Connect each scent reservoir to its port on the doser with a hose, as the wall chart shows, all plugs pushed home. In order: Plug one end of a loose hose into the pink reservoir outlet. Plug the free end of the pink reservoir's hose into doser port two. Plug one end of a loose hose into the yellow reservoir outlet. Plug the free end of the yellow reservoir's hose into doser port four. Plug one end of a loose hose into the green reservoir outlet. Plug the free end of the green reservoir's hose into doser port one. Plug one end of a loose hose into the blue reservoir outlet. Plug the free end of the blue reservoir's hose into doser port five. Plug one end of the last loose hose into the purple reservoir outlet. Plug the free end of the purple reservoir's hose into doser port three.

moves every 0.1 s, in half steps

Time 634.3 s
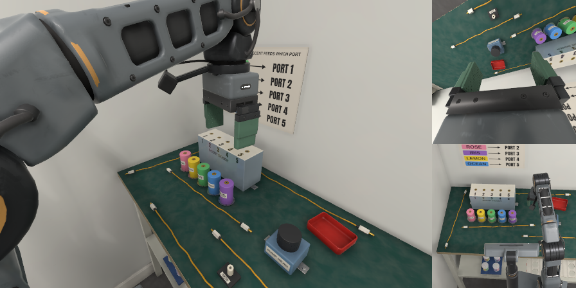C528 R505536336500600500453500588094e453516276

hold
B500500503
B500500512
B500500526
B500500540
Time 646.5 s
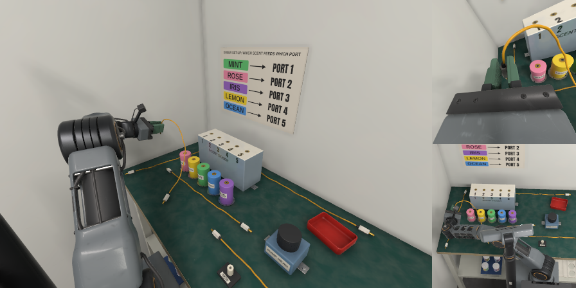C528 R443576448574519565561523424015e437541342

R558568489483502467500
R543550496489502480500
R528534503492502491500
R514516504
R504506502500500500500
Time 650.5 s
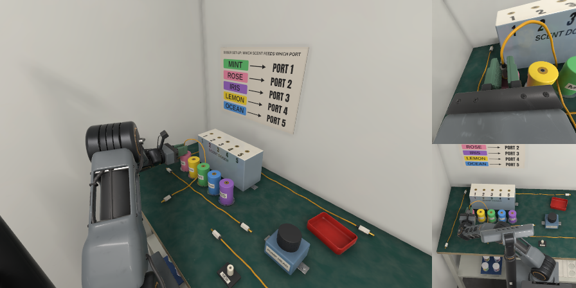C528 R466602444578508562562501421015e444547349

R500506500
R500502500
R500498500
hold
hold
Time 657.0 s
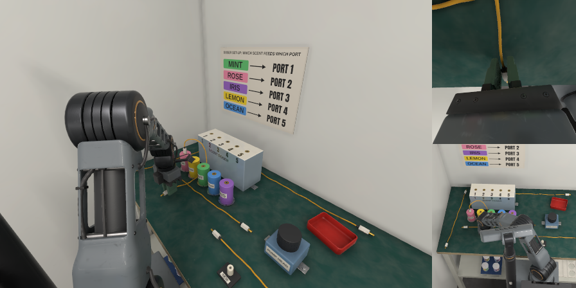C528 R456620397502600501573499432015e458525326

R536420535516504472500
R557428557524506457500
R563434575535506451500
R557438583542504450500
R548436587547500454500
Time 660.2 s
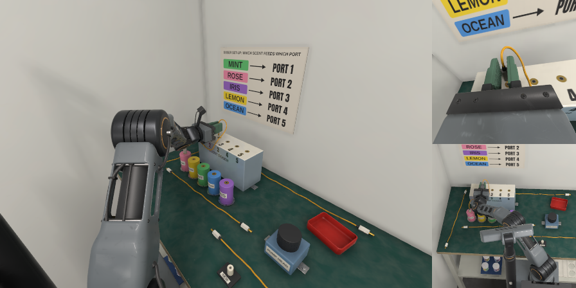C528 R506578449579500562562500421015e462538344

R502510499
hold
hold
hold
R500504500
R500508500
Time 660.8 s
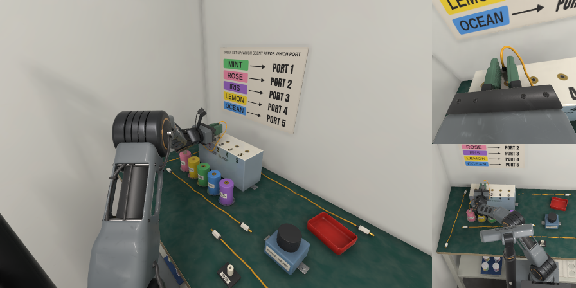C528 R506580449579500562562500421015e462539344

R500510500
R500508500
R500510500
R500514500
hold
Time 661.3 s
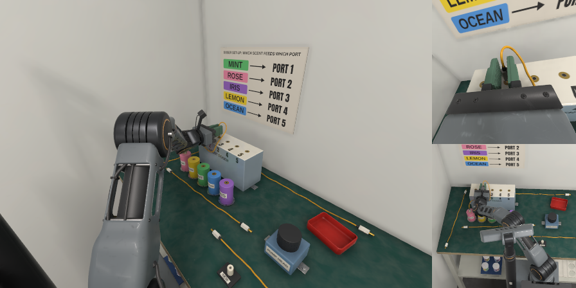C528 R506582449579499562562500421015e463540345

hold
hold
R500510500
R500518500
R500522500
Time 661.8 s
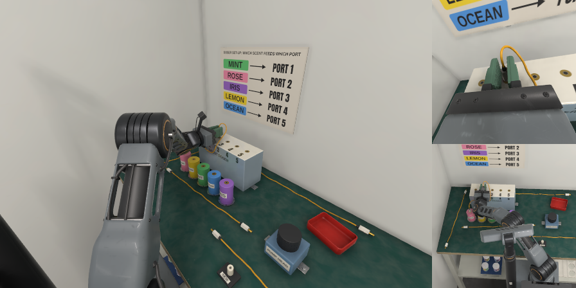C528 R506583449579499562562501421015e463540346

R500524500
R500526500
R500522500
hold
hold
R500514500
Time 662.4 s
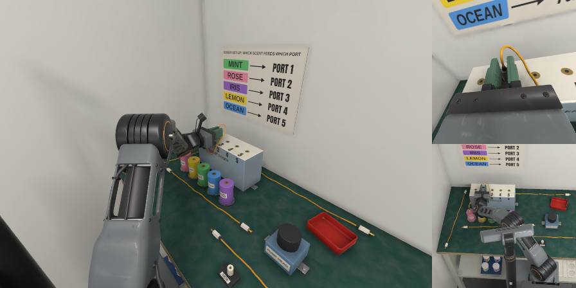C528 R506584449579498562562501421015e463541347

R500506500
R500500500
R500498500
R500496500
hold
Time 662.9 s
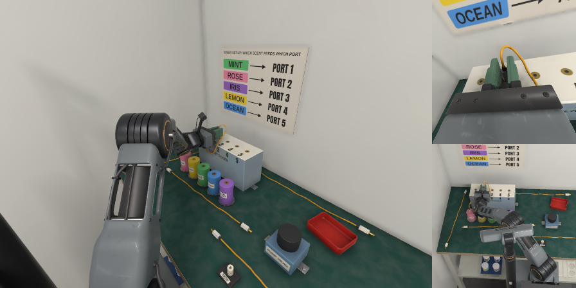C528 R506584449579500562562500421015e463540346

hold
R499496498500500500515
R499496498500500500514
hold
hold
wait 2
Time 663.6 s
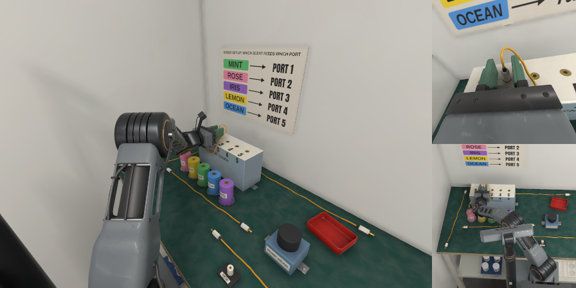C528 R506583449579500562562500421029e463540346

hold
hold
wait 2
R486500489500500500503
R470496476
R450482461
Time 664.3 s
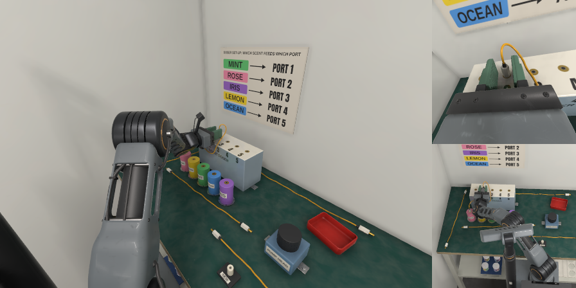C528 R503583447579500562562500421029e461538344

R442466454
R450434448501504504500
R468416441500510516500
R501450416499520540500
R527506393498530564500
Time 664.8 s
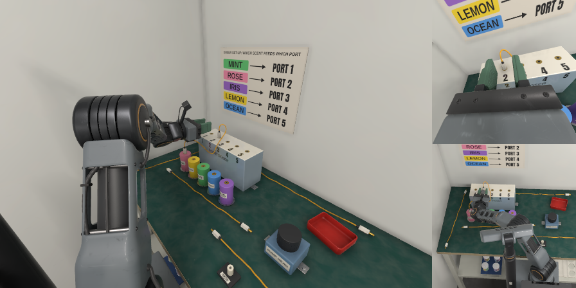C528 R493570431582511556556508417032e457526328

R535550381499538575500
R525570379501542577500
R515578379501544574500
R508576377502548573500
R505570373502550573500
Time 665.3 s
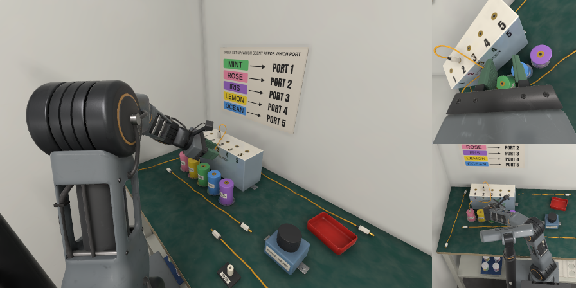C528 R499586400573563528509532406032e460518310

R503562371502550573500
R508550367501552571500
R514538368502552568500
R516532368502552568500
R516528371502554566500
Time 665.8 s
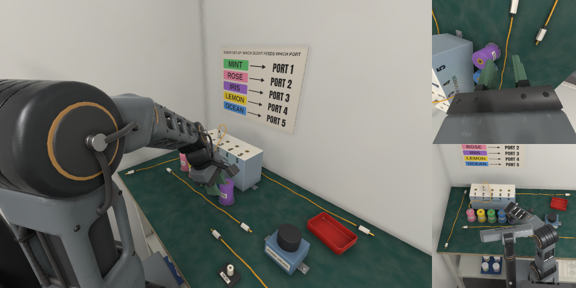C528 R501598370535593508455524414032e461515291

R508530390504550559500
R502532413508544551500
R499536444507530533500
R500534472502516519500
R500522490501506507500
